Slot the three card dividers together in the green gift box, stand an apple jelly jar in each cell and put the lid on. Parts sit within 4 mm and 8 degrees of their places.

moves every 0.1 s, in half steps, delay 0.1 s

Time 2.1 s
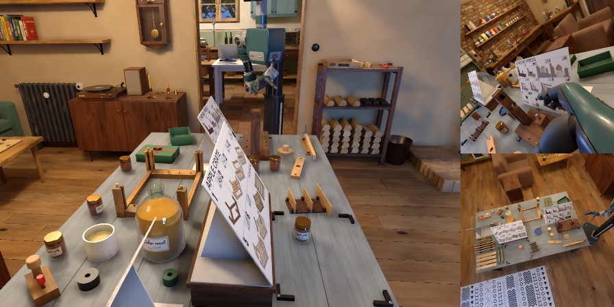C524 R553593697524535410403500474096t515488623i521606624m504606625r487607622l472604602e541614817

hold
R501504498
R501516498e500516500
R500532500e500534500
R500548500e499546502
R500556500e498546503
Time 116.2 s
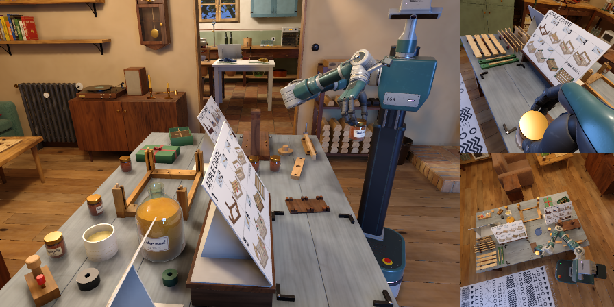C524 R612581504520593468416500446042t515518624i524575625m507576625r490543556l478542551e571577583

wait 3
R504498501
hold
Rt503520496
hold
hold
B498499500
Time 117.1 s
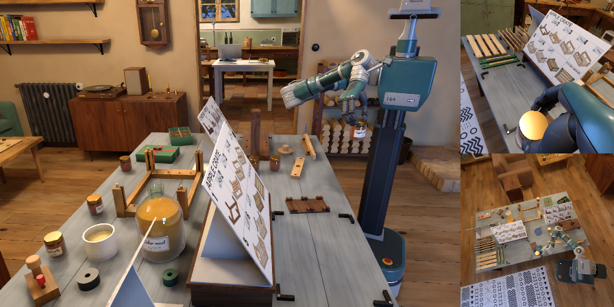C524 R612581504520593469416500446042t516518624i524575625m507576625r490543556l478542551e571577583

B494498500
B487496500
B480493501
B472490501
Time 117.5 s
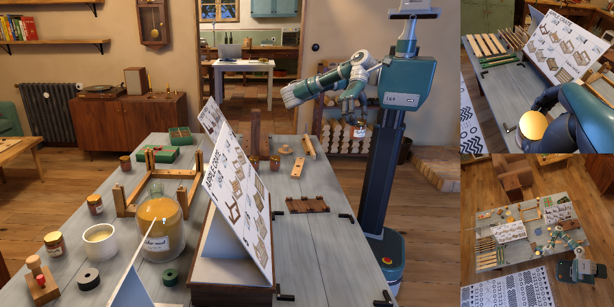C524 R613581505520593469416500446042t516518624i524575625m507575625r490543556l478542551e572577585

B466488501
B460486501
B454484502
B449482502
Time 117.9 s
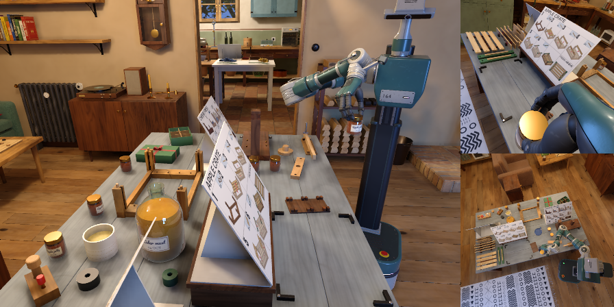C524 R615581519520593469416500445042t516518624i524575625m507575625r490543556l478542551e574577599

B444480502
B440478502
B436477502
B433476502
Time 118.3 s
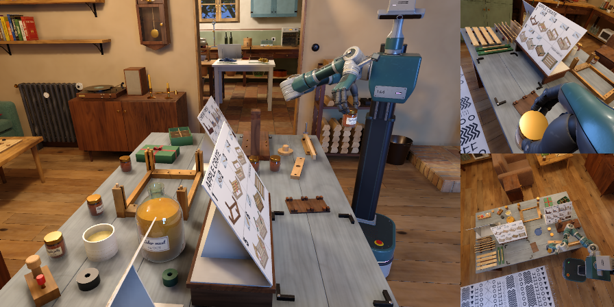C524 R618581542521593469417500445042t516518624i524575625m507575625r490543556l478542551e577577621

B430476502
B429475502
B428475502
B427474503
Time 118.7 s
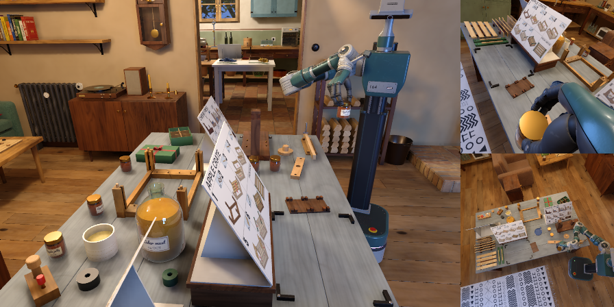C524 R622581572521593469417500444042t516518624i524575625m507575625r490543556l478542551e580577650

B427474503
B429474503
B431475502
B433476502
